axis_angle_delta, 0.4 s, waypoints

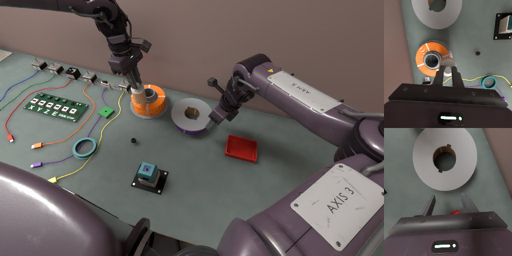R 549 -206 94, 9 22 -97, 92 -40 0, 64. L 560 103 179, -3 -18 -98, -99 12 1, 19. Base. Camera 120 -184 643, 56 8 -83, 25 -96 8

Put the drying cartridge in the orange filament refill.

right position: 0.0 0.0 0.0
left position: 5.9 -0.5 0.1; rotation: 0.02 -0.10 0.99 6.6; gripper: 1.0
base: 0.0 0.0 0.0
